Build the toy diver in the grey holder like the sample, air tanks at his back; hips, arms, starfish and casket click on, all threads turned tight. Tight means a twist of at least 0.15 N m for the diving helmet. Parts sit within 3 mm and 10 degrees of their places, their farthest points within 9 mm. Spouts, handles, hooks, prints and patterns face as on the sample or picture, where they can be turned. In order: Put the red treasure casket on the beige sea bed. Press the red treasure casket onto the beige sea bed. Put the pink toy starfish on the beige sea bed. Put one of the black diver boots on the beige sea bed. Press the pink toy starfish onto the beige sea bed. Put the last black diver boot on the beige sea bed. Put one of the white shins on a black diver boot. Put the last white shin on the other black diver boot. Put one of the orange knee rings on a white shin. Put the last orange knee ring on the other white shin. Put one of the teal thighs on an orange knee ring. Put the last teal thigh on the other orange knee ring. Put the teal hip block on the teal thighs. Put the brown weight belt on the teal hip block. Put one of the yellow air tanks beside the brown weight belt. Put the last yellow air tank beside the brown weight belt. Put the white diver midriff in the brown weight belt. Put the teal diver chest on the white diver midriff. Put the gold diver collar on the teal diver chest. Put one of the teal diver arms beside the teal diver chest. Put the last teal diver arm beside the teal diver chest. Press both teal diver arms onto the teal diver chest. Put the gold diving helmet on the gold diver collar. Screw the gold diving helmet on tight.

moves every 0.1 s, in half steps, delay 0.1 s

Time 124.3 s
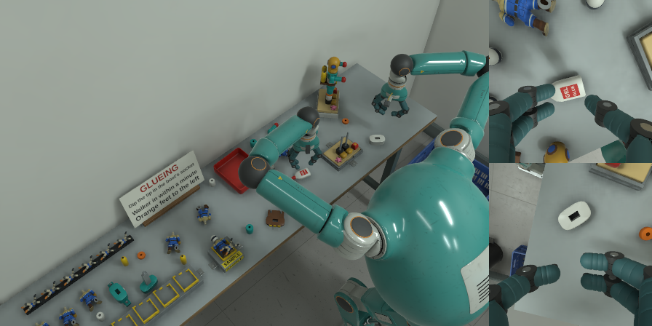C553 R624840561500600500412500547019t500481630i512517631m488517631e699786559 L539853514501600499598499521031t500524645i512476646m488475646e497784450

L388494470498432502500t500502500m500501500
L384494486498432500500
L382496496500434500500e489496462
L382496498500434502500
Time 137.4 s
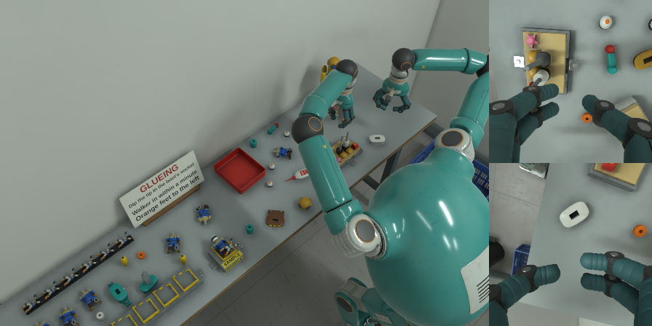C553 R624834561500600500412500547019t500481630i512517631m488517631e698786559 L577835551500600500435500576025t500521645i512479647m488480647e540773486

B500503500
B501508500
B502513500
B503518500
B503522500
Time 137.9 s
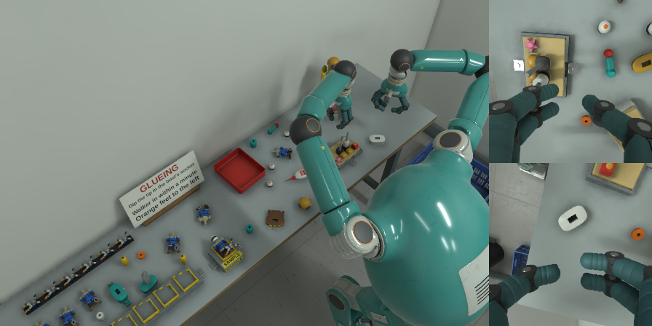C553 R622834559500600500412500547019t500481630i512517631m488517631e696786557 L575835549500600500435500576025t500521645i512479647m488480647e538773484

B504526500
B504530500
B505533499
B505534499
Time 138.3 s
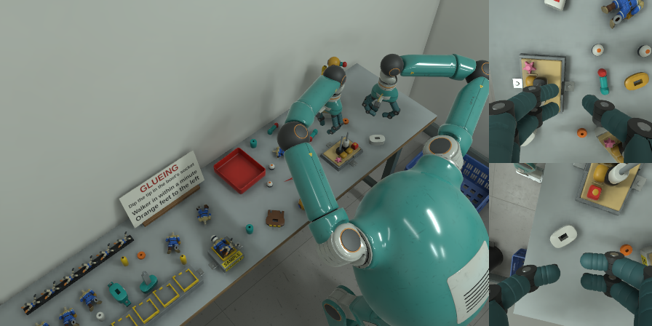C553 R611834552500600500412500547019t500481630i512517631m488517631e683786549 L563835542500600500435500576025t500521645i512479647m488480647e525773476

B505535500
B505536500
B505535500
B505534500
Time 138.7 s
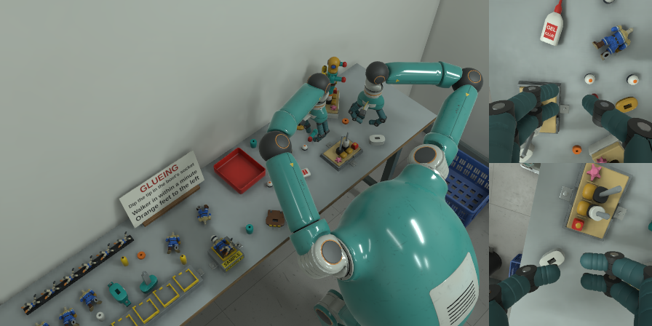C553 R597834543500600500412500548019t500481630i512517631m488517631e669786540 L550835533500600500435500576025t500521645i512479647m488480647e511773468

B505532500
B504529499
B504525499
B503521500
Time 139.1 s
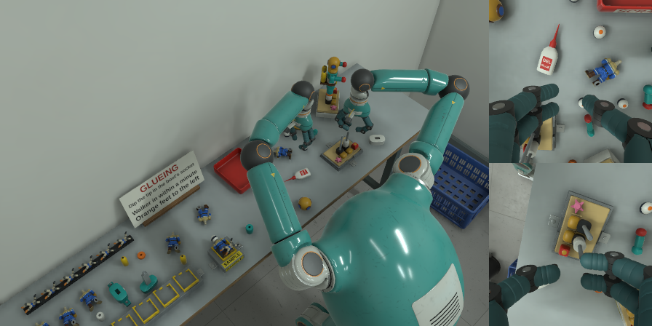C553 R585834536500600500412500548019t500481630i512517631m488517631e658786533 L538835526501600500435500576025t500521645i512479647m488480647e500773461

B502517500
B502512500
B501507500
hold
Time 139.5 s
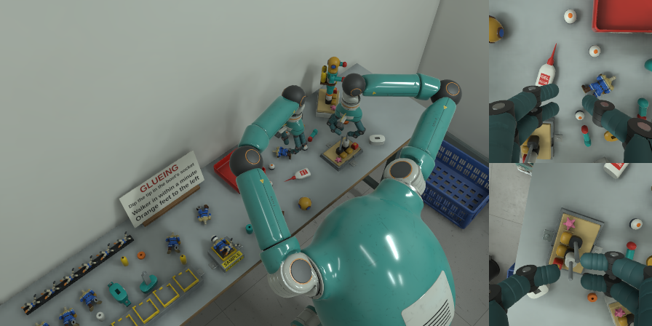C553 R580834532500600500412500548019t500481630i512517631m488517631e654786531 L533835522501600500435500576025t500521645i512479647m488480647e496773458

hold
L490500494500502500500t500502500i500498500m500498500
L474502488500504500500t500503500m500497500
L448504479500508500500i500498500
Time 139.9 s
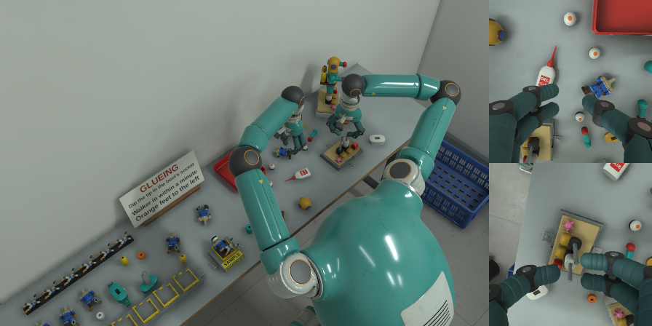C553 R580834532500600500412500548019t500481630i512517631m488517631e653786530 L532835522500600500436500576025t500522645i512479647m488480647e494773457

L426506467500512500500
L407508457500514500500
L397508454500516500500
L391508452500516500500
